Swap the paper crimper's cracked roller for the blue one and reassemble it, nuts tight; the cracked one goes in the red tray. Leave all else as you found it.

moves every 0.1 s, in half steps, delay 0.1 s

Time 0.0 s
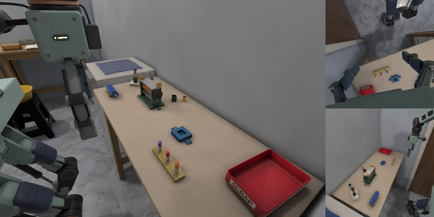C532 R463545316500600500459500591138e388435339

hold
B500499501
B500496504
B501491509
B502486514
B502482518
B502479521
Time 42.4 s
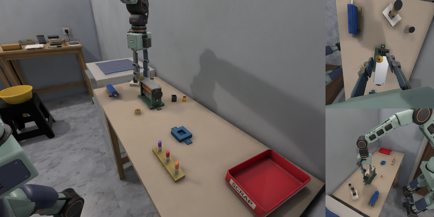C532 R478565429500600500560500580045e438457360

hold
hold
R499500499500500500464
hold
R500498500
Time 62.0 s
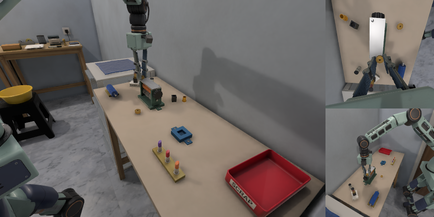C532 R477565429500600500445500417024e458463349

R503498503501390499500
R503498500500390500500
R503498500500390500500e530522487
R503498500501390499500
R503498500500390500500
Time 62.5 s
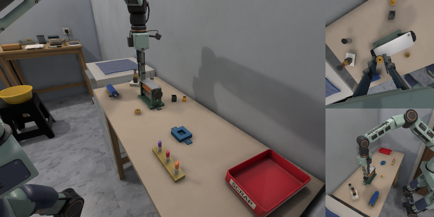C532 R477565429500600500544500410024e465468346

R503498500500390500500
R504498498501418499500
R504498498501464499500
hold
hold
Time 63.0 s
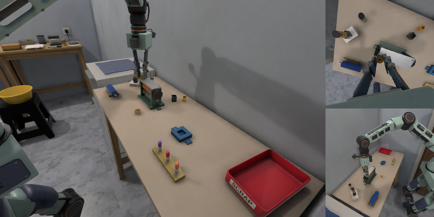C532 R477565429500600500591500459024e469472344

R500500500500500500500
hold
hold
R501500499
R500500500500500500500
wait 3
R500500500500500500510
hold
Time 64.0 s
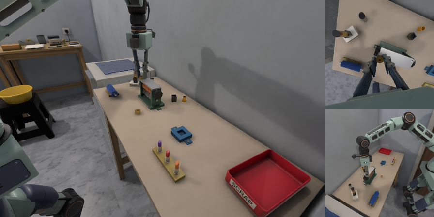C532 R477565429500600500592500460024e469472344

hold
hold
R500500500500502500500
R500500500500536500500
R503498500500580500500
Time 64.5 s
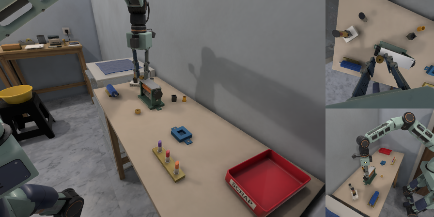C532 R477565429500600500590500456034e469471345

R503498500500604500500
R501498499500610500500
R499500499500610500500
R500500500500612500500e479484508
R500500500500610500500
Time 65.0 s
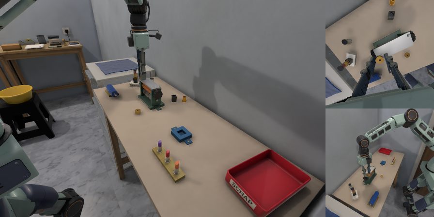C532 R478564429500600500523500403034e463466347

R500500500500610500500
R500500500500610500500
R499500501501610501500
R500500500501610501500
R500500500500608500500
